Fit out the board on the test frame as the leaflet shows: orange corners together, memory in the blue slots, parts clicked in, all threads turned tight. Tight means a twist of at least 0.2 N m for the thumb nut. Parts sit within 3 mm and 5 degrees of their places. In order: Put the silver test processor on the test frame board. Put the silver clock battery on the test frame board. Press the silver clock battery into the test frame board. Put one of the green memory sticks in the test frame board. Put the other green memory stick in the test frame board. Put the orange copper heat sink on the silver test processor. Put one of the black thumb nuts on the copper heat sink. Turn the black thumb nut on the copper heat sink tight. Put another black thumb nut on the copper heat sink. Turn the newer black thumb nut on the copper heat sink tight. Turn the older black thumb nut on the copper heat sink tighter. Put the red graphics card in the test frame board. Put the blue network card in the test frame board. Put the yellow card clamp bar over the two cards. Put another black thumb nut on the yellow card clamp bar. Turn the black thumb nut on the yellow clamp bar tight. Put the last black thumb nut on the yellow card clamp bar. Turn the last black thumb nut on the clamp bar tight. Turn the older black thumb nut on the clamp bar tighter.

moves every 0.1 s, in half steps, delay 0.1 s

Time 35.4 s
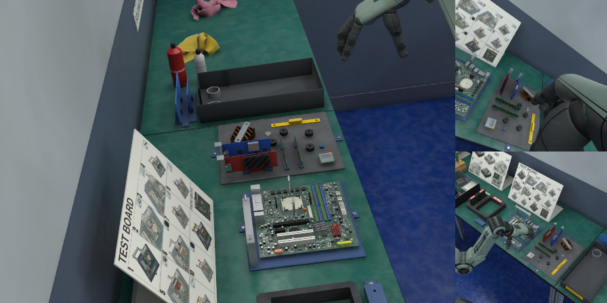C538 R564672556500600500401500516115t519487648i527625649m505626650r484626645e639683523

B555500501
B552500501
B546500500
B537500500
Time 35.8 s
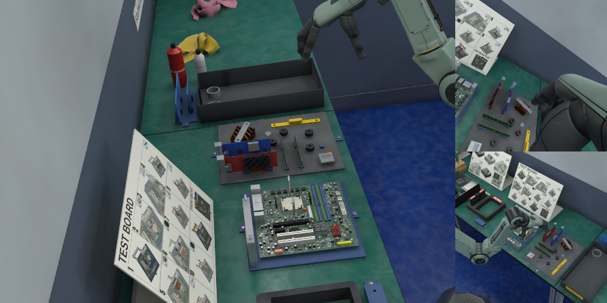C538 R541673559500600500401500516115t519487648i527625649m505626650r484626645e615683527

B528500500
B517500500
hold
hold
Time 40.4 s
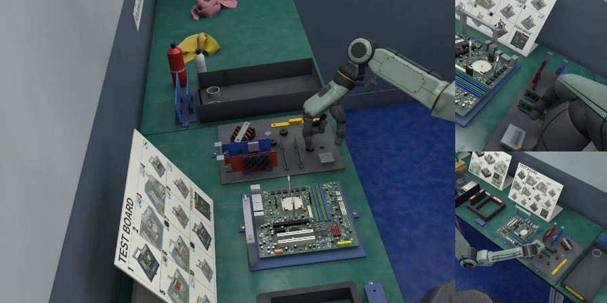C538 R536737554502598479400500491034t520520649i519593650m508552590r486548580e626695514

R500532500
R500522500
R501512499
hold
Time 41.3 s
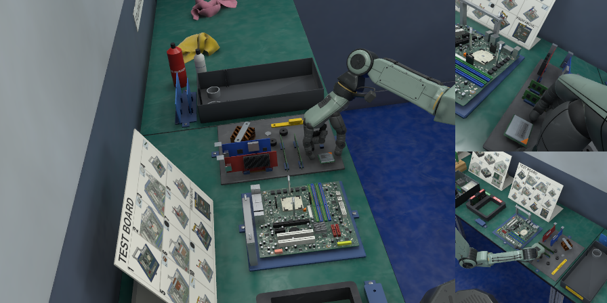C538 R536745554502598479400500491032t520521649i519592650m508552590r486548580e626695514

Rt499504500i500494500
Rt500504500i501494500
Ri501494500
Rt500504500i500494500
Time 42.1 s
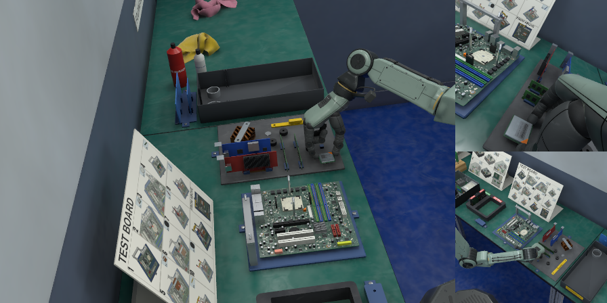C538 R536745554502598479400500491021t519527649i520582650m508552588r486549578e626695514

R496466493500506500500t501517497i502486497m500500496r500500497
R491452480500520500500m500500496r500500497
R483446462500538500500i502485496m500500496r500500497
R479452450500548500500t501515496m500500496r500501497
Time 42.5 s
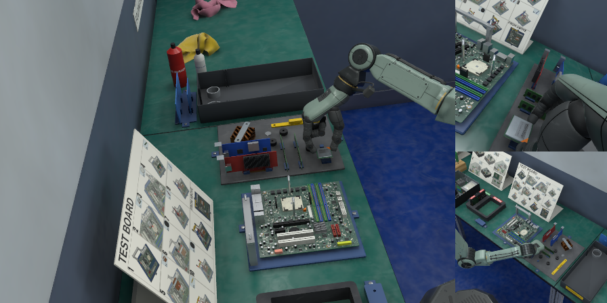C538 R535737551500598479400500503019t519529649i520582650m508552583r486549574e627696511

R477466446500550500500m500500496r500501497
R476476447500550500500
R476482450499550501500m500501497r500501497
R477486451500548503500
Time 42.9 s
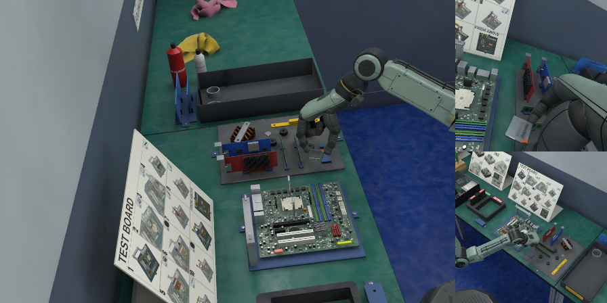C538 R529730540493598481408501540019t519528648i520582650m508552578r486550571e634697502

R477488451501548501500
R477488451500548500500t502515497m500501499r500501498
R477488451499548501500
R476488450499548501500
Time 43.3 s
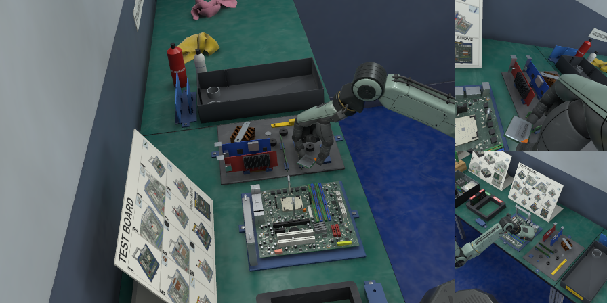C538 R524727529486598486429500571020t519528648i520582650m508554576r486551568e637698498

R476488450500550500500
R474492446499554499500
R471496440499556499500
R471510443499554499500
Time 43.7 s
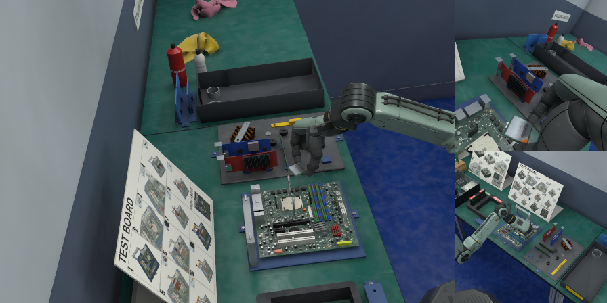C538 R518725518480598492463500593020t520528648i520582650m508554576r486551567e629697497

R474524448499550499500
R483534465499534499500
R492538482500518500500
R498526493
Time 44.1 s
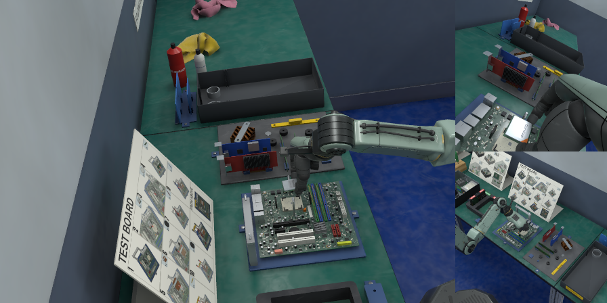C538 R514731508479598499493500600020t520528648i520582650m508554576r486551567e616694492

hold
R499500501499500499500
hold
R500500500
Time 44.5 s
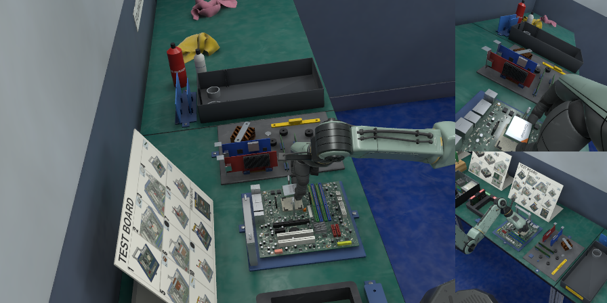C538 R513733508479598499495500600020t520528648i520582650m508554576r486551567e615694491

hold
R503510500499500507500
R504520501499500513500
R506526500499500510500
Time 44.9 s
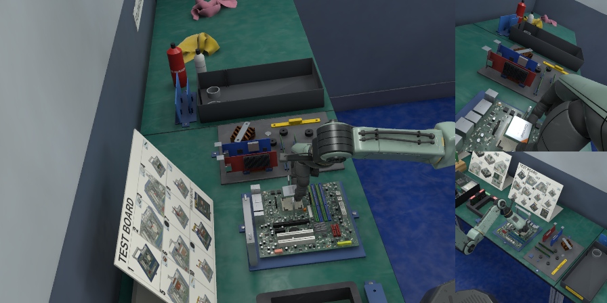C538 R514734508476597498495500600020t520528648i520582650m508554576r486551567e616694492

R503524500
R501522501
R500518500
R500516500
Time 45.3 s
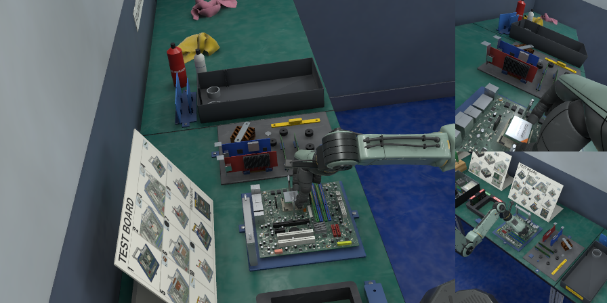C538 R514739508473596498495501600020t520528648i520582650m508554576r486551567e619695492

R500512500
R500508500
R500506500
R500504500
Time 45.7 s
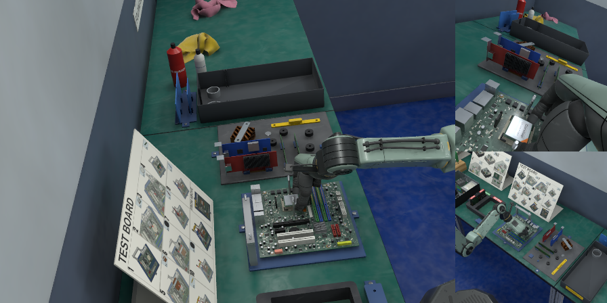C538 R514742508473596498495501600020t520528648i520582650m508554576r486551567e619695492

hold
hold
Rt500509498i501492498
Rt500501500i500499500
Rt500499500i500501500
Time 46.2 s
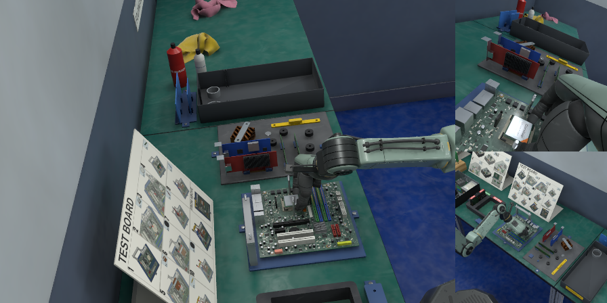C538 R514742508473596498495501600021t520528648i520582650m508554576r486551567e620695492

hold
Rt500499500
Rt500499500i500501500
Rt500497500i500503500
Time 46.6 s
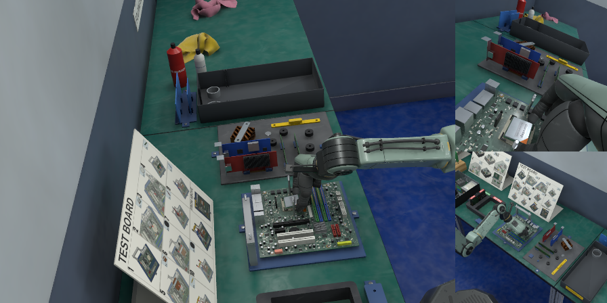C538 R514742508473596498495501600024t520526649i520584650m508554576r486551567e620695492

Rt500496500i500504500
Rt500497500
Rt500499500m500499504r500499504
R500490500t500501500m500498508r500499506
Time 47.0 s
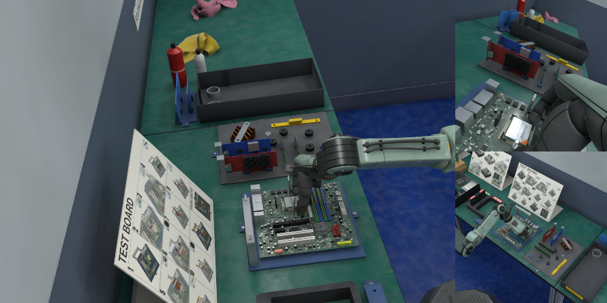C538 R514742508473596498495501600029t519523649i520588650m508554576r486551567e620695492

R500468500m500498509r500499506
R500444500m500500507r500499507
R500426500m500500505r500499506
R500436500m500501504r500499505
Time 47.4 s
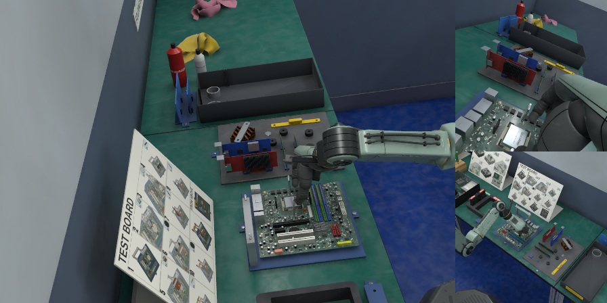C538 R514734508473596498495501600027t520524649i520588650m508552586r486549576e619695492

R500468500
hold
hold
hold
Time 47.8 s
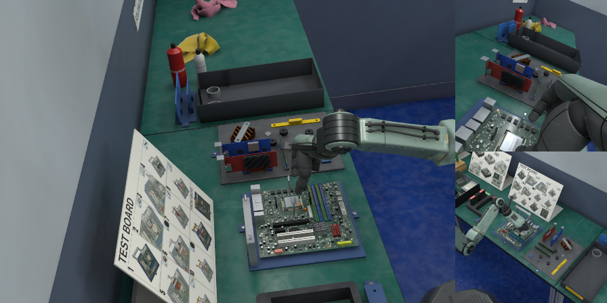C538 R514727508473596498495501600028t520524649i520588650m508553589r486549579e617694492

Ri500502500
Rt500493502i499510502
Rt499480502i499519502
Rt500470500i500529499
Rt501475498i501527496r500500501
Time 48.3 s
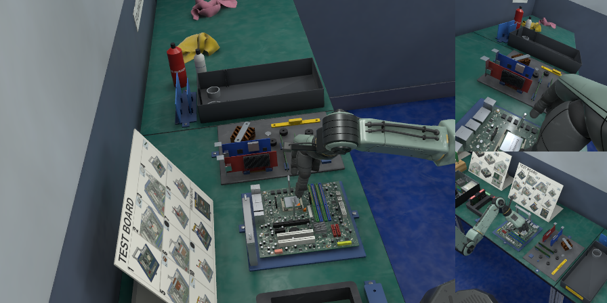C538 R514727508473596498495501600047t519511651i519602652m508553589r486549579e617694492

Rt501481497
Ri500508498
Rt500495499
hold
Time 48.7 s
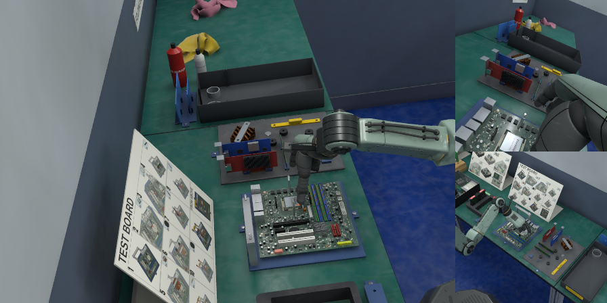C538 R514727508473596498495501600083t520487648i520626648m508553589r486549580e617694492

hold
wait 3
R499498504t500502501i500497501
R494498530500492497500t500506501i500490502
R489498561501484493500t500509501i500487502
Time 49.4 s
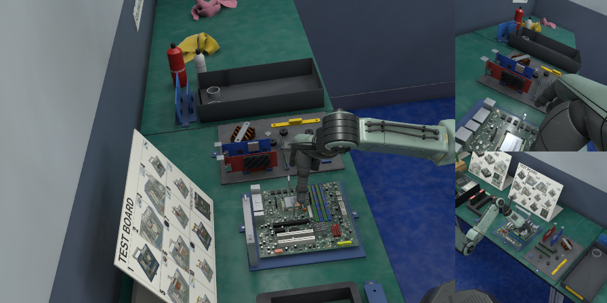C538 R514727509473596498494501600081t520488648i520624649m508553589r486549580e617694492

R483498585503480491500t500510501i500487501
R479496598504478493500t500510500i500489500
R482498601504476493500t499510500i500490500
R482498601505474491500t500511500i500490494
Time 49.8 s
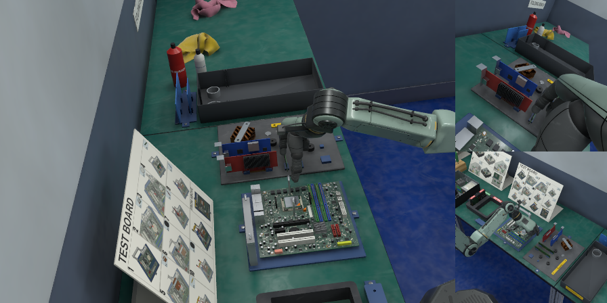C538 R510727528480598496479500598060t520501649i520607650m508553589r486549580e615694497

R482498601505474491500t500509498i501489488
R480496602507476493500t500510492i501490484
R480498602507476493500t501510486i502491486
R479496601508476494500t502510482i502491492
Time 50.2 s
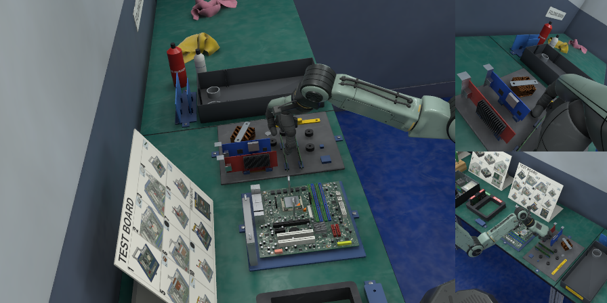C538 R506726551488599496460499592039t520514645i521592636m508553589r486549580e611692504

R482496601508476494500t502508487i502491497
R483500600508474494500t501509493i501494499
R482508598508474494500t500510498i500494500
R482518595507478496500t500509500i500495500
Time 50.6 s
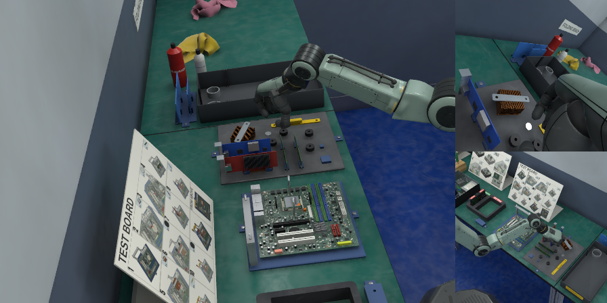C538 R502726573494600500442497582023t522526629i523582631m508553589r486549580e604688514

R484538578506482497500t500506500
R489556556507486498500t500501500
R494558530506492500500t500500499
R499548510t500501500
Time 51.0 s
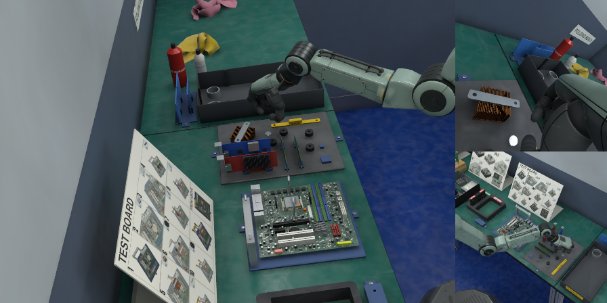C538 R500736589498600503432496574014t522533629i523578631m508553589r486549580e599683523

R500526500t500500499i500498499r500500499
R500510497t501502499i501496498m500499498r500500497
R499502499t501500500i500500499m499500500r500499500
Rt500502501i500502501r500500501
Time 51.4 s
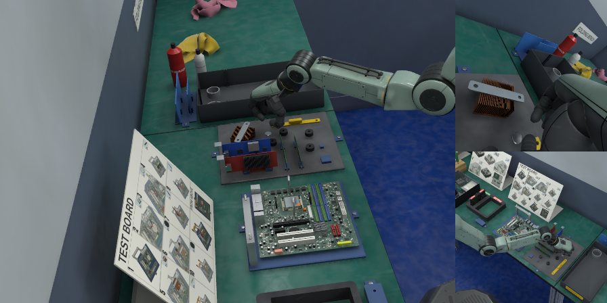C538 R499740589497600504432495573011t522534628i524576630m508552588r486549578e598683524

R499502499
R499516499m500500501
R499530499
R499538499
